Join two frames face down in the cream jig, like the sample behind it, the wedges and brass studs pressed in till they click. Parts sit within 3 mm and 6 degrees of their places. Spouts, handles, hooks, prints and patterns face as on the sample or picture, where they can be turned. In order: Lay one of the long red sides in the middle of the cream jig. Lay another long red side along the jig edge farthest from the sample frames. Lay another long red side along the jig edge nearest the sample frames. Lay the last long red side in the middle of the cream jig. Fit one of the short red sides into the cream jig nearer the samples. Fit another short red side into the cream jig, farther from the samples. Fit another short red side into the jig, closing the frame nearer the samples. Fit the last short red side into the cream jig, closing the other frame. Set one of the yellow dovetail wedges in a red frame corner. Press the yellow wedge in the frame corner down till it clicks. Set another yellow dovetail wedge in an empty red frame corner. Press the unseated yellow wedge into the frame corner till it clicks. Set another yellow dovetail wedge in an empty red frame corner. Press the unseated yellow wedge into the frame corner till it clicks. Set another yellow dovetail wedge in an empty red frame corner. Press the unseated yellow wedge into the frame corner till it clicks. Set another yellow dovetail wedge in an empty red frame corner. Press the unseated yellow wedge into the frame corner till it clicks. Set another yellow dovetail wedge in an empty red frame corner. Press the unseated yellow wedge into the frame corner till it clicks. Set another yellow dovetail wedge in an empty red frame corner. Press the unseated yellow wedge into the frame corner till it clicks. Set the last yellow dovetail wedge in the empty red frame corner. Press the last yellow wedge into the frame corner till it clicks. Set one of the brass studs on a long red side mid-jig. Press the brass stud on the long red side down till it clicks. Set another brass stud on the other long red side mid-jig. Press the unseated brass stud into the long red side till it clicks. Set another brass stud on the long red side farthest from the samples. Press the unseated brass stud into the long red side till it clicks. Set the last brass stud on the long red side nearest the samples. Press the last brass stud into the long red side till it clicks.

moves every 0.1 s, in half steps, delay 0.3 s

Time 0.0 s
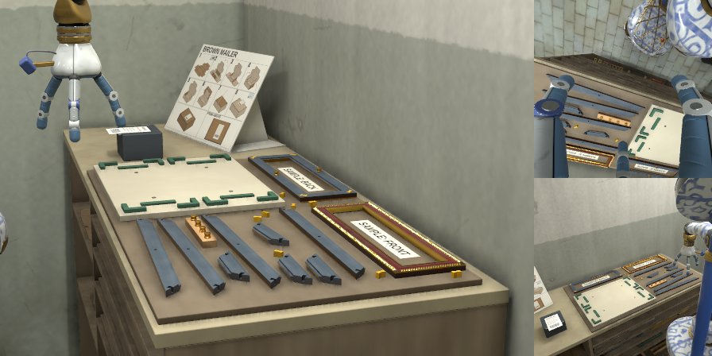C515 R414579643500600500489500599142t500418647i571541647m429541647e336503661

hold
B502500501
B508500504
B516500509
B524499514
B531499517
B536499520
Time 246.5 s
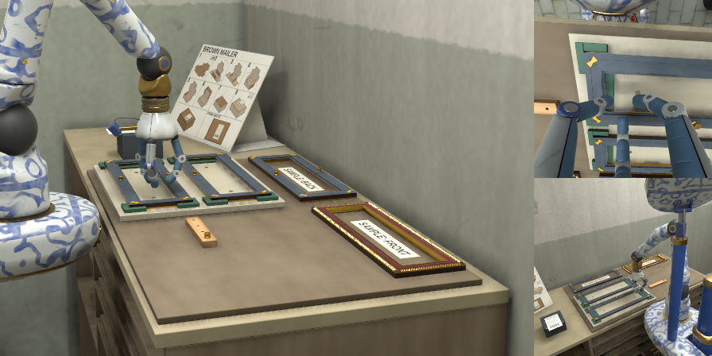C515 R443623711499600500516500599032t500476647i521512647m479512647e395506674

R557498391498494499500
R554498392
R551500392497496500500
R547502391497494500500
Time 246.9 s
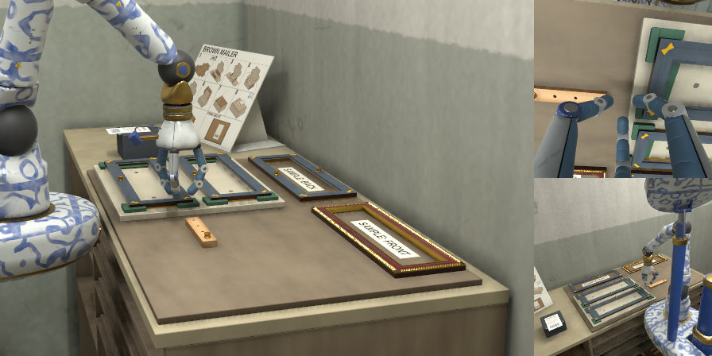C515 R456623688499600501512499599032t500476647i521512647m479512647e398508664

R543500393498494499500
R534502406498496499500
R524514431
R515524460498498499500
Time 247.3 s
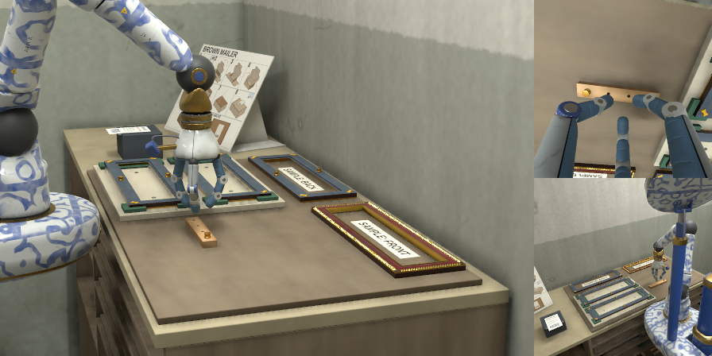C515 R467623664499600501508499600032t500476647i521512647m479512647e402512653

R507524482
R503518497
R500510500
hold
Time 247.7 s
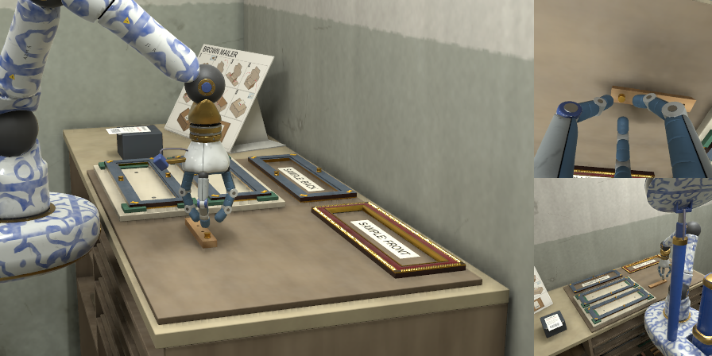C515 R470627654499600501506499600032t500476647i521512647m479512647e405516647

hold
R500510503t500501500i499500500m501500500
R499522504t500505500i495498500m504498500
R499522502
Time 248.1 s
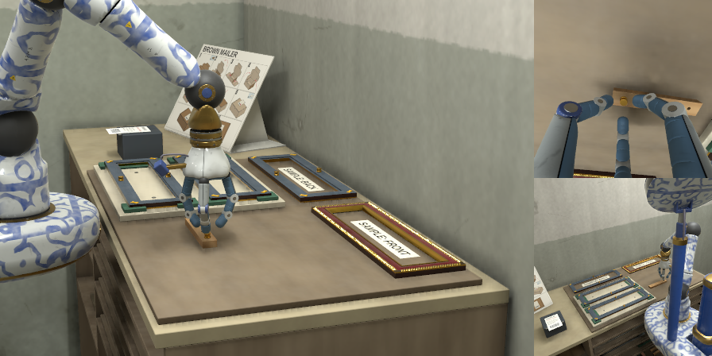C515 R470628654500600500506500600032t500476647i521512647m479512647e406516647

R498514499t500505500i495497500m504497500e506508490
R500506500t500505500i496497500m504497500
Rt500505500i496497500m504497500
Rt500505500i495497500m505498500
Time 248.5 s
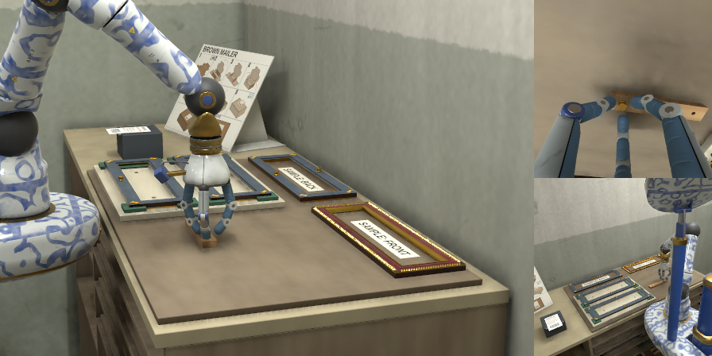C515 R470632654500600500506500600023t500481647i517510647m483510647e408518645

Rt500505500i495497500m505498500
Rt500505500i495497500m505498500
Rt500499500i495497500m505497500
R500502500t500503498i495497497m504497497
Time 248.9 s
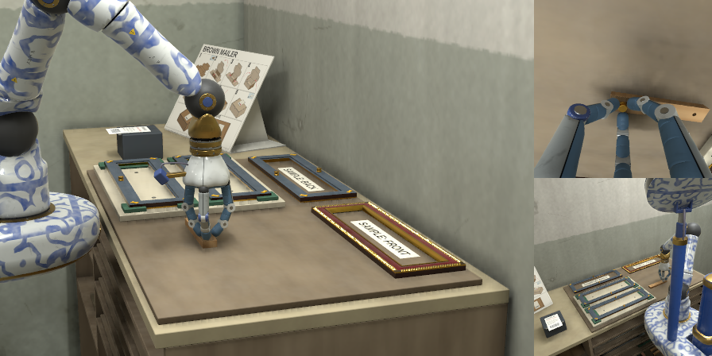C515 R470632654500600500506500600012t500487647i512507647m488507647e408518645

Rt500509495i489494493m510494493
Rt500514493i484491489m515492490
Rt500514493m516492490
R500498500i485491490
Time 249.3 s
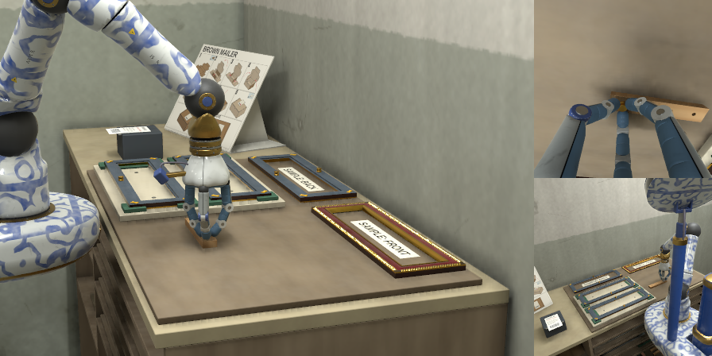C515 R470632654500600500506500600008t500487646i510506647m489506646e408518645

R500488500
R500476500i485490490
R500462503
R501456508
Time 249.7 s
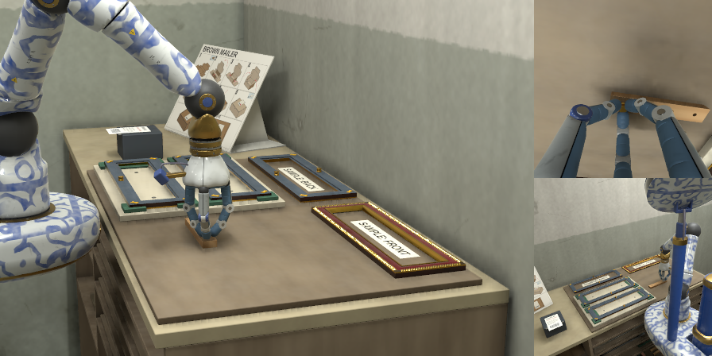C515 R470631654500600500507500600007t500489646i510506646m490506646e407517645

R504462529
R507472558
R511484593
R512496620
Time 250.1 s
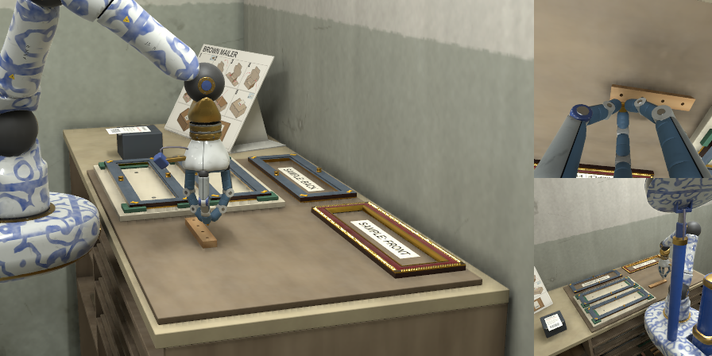C515 R470623657500600500506500600007t500489646i510506646m490506646e404514649

R513500634
R515500638
R515500638e550518540
R515500638
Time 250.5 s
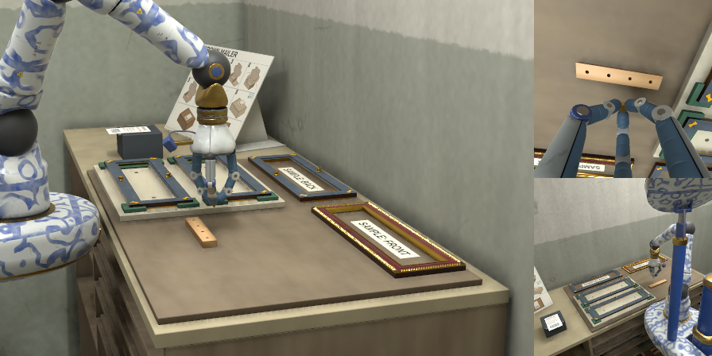C515 R473621681500600500507500600007t500489646i510506646m490506646e409514658

R515500638
R515500638
R515500635
R513498637
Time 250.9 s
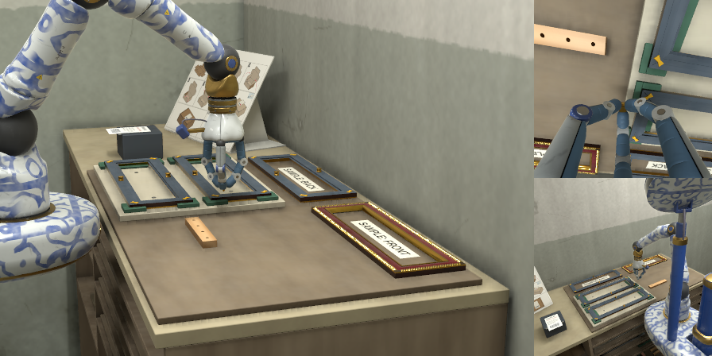C515 R476621711499600499506501600007t500489646i510506646m490506646e421518668

R513500637i486489490
R513500637
R514500629e537556580
R515500619
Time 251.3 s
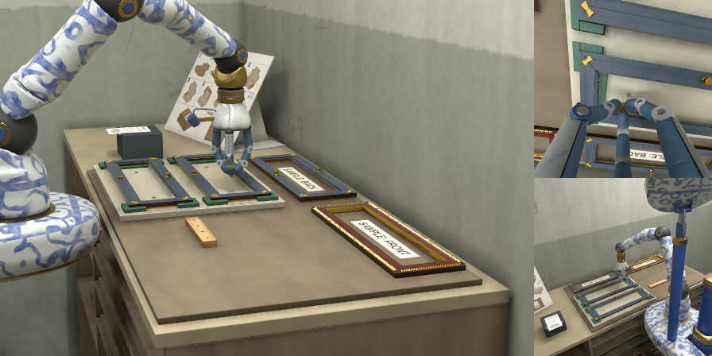C515 R480621741499600499506501600007t500489646i510506646m490506646e431526685

R511508587
R506514555
R505516525
R503516505
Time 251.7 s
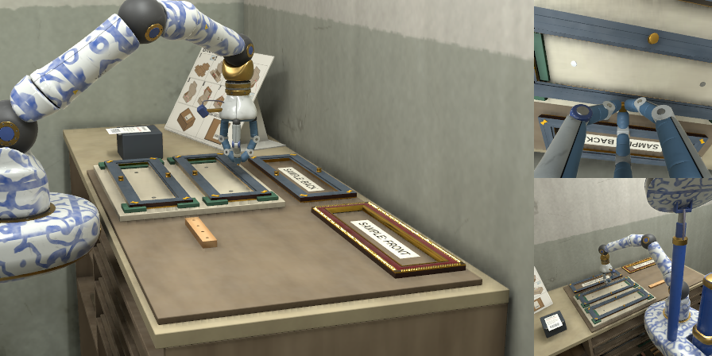C515 R482622766499600499506501600007t500489646i510506646m490506646e437538702

R501508498
hold
hold
hold
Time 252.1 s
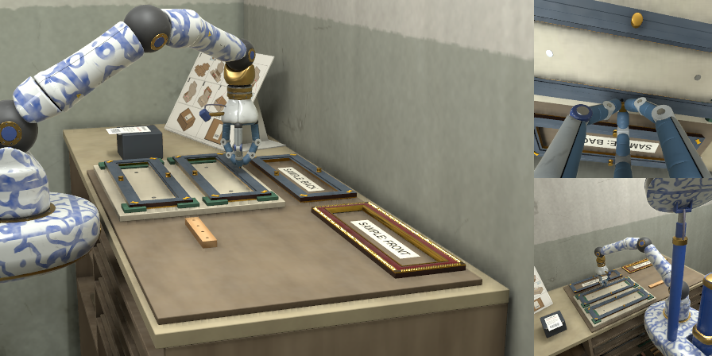C515 R483625769499600499506501600007t500489646i510506646m490506646e438541705

R501504498
R500510497
R500510497
R501508498
hold
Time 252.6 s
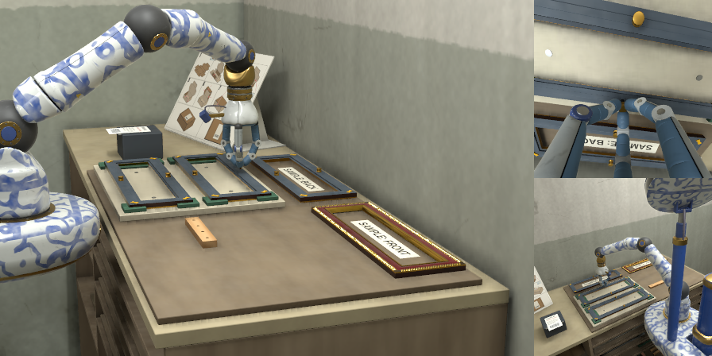C515 R483626769500600500506500600007t500489646i510506646m490506646e438541704

R500502500
Rm514491491
hold
hold
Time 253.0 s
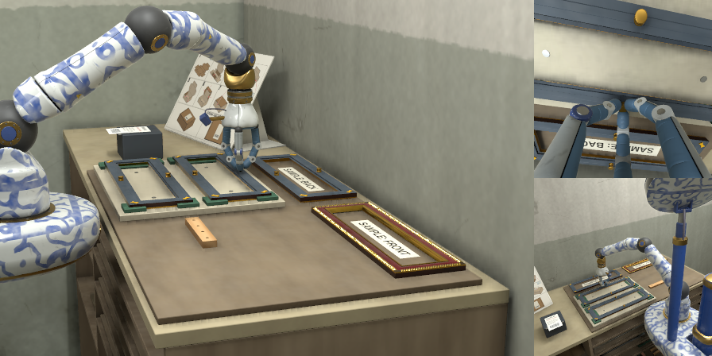C515 R483627768500600500506500600007t500489646i510506646m490506646e439542704

R500502500
R500506500
hold
hold
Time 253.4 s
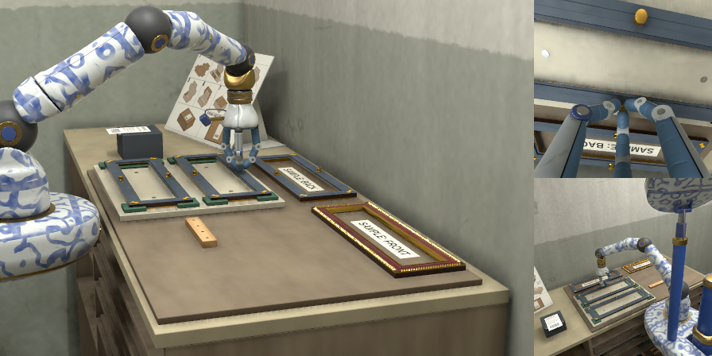C515 R483628768500600500506500600007t500488646i510506646m490506646e439542704

hold
Rt500506497i493495496m508495496
Rt500499500i499500500m501500500
Ri501500500m499500500
Rt500499500i501501500m499501500
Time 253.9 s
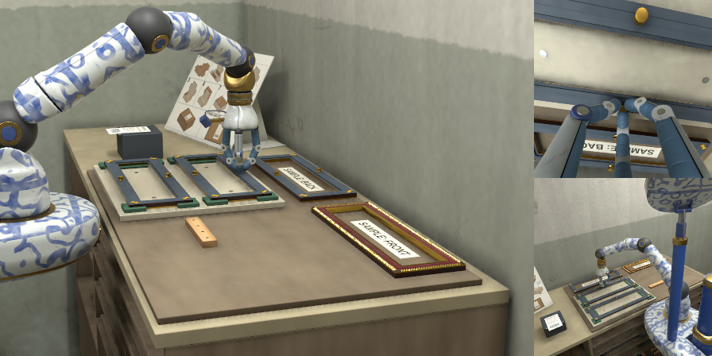C515 R483628768500600500506500600007t500488646i510506646m490506646e439542704

Rt500499499i502501499m498501499
Rt500498499
Rt500498500
Ri502501500
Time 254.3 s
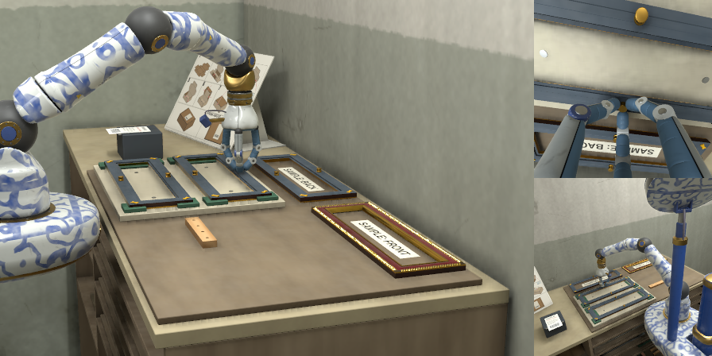C515 R483628768500600500506500600012t500486646i512507647m488507646e439542704

R500492500m499501501
R500480500
R498478499
R498488499
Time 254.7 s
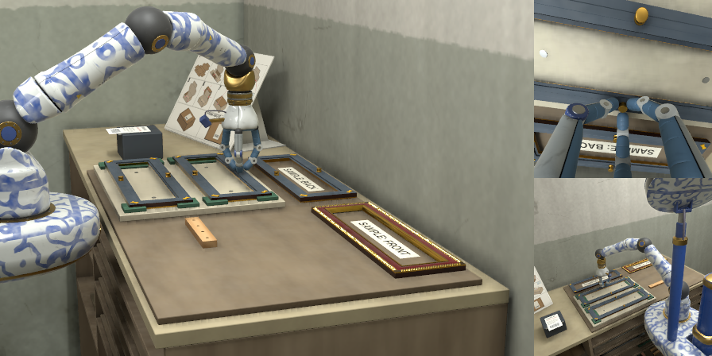C515 R483628768500600500506500600015t500484646i514508646m487507646e439542704

R500496500
hold
hold
Rt500505500i497498500m504497500
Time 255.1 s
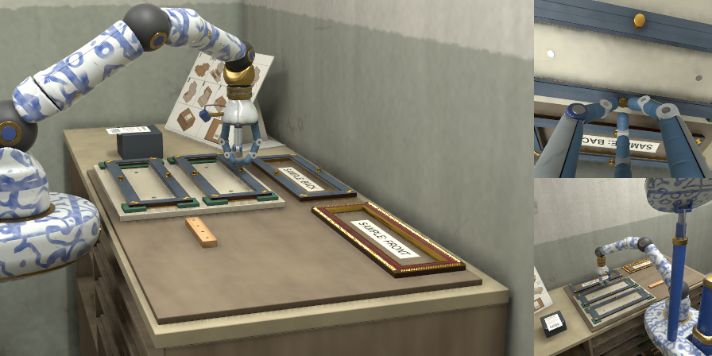C515 R483625768500600500506500600016t500484646i514508646m486508647e438540704

R500502500
R500504500t500505500i497498500m505497500
Rt500505500i496498500m505498499
R500502500t500504500m505498499
R500504500t500505500i496498500m505498500
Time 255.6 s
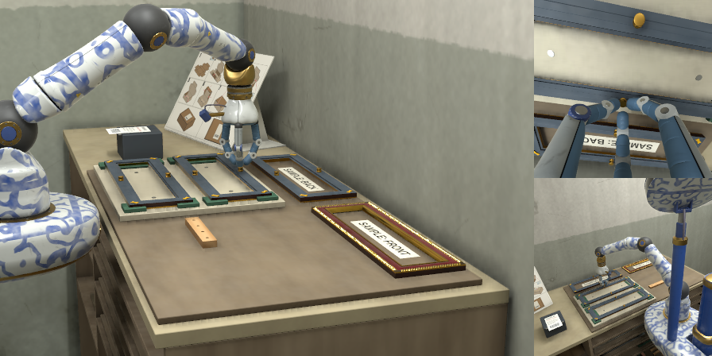C515 R483625768500600500506500600009t500488646i512507646m489506647e438541704

R500510500t500504500i496498500m504498500
R500516500i496498500m503497500
R500526500i495497500
R500536500t500504498i496497497m505496497
